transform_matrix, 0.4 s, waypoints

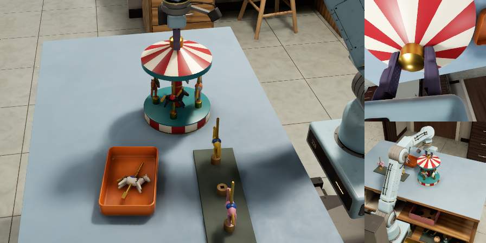R 591 -77 1046, 0 0 -100, 13 99 0, 32. Camera 749 939 1622, -13 -77 -62, -99 17 0
matrix: -0.992 0.126 -0.002 0.591 0.126 0.992 0.004 -0.077 0.003 0.004 -1.000 1.046; gripper: 0.032

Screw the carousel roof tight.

matrix: -0.554 0.833 -0.006 0.602 0.833 0.554 0.007 -0.084 0.009 -0.001 -1.000 1.046; gripper: 0.024
